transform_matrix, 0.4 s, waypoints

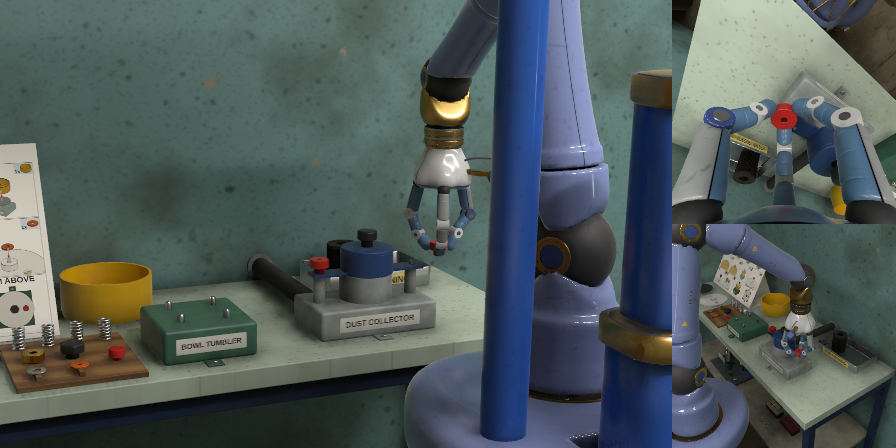R 416 -5 125, 1 0 -100, -13 99 0, 22, tips 0 -18 146, 16 9 146, -17 10 146. Base. Camera -1069 747 521, 91 -36 -22, -36 -93 1
matrix: -0.991 -0.131 0.011 0.416 -0.131 0.991 0.001 -0.005 -0.011 -0.001 -1.000 0.125; gripper: 0.022; thumb: 0.000 -0.018 0.146; index: 0.016 0.009 0.146; middle: -0.017 0.010 0.146
base: 0.000 0.000 0.000

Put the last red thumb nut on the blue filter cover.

matrix: -0.878 -0.479 0.009 0.438 -0.479 0.878 0.001 0.033 -0.008 -0.003 -1.000 0.141; gripper: 0.007; thumb: 0.000 -0.008 0.141; index: 0.004 0.002 0.140; middle: -0.005 0.003 0.140
